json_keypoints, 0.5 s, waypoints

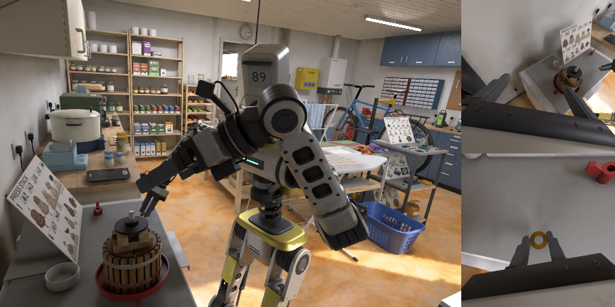R 326 -382 14, 55 5 -84, 8 -100 0, 34. L 560 251 431, 49 -64 -59, -85 -49 -18, 110. Base. Camera 766 631 601, -64 -72 -28, -76 65 7
{"right": {"points": [260.7, -387.5, 114.5, 324.3, -355.1, 14.4, 328.6, -408.6, 14.2]}, "left": {"points": [501.4, 327.0, 502.6, 505.1, 218.6, 419.8, 615.8, 282.8, 442.7]}, "base": [0.0, 0.0, 0.000]}

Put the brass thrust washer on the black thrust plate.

{"right": {"points": [340.0, -269.6, 243.7, 403.9, -242.1, 143.5, 407.4, -285.7, 143.3]}, "left": {"points": [501.8, 327.1, 502.4, 505.5, 218.7, 419.6, 616.2, 282.9, 442.5]}}
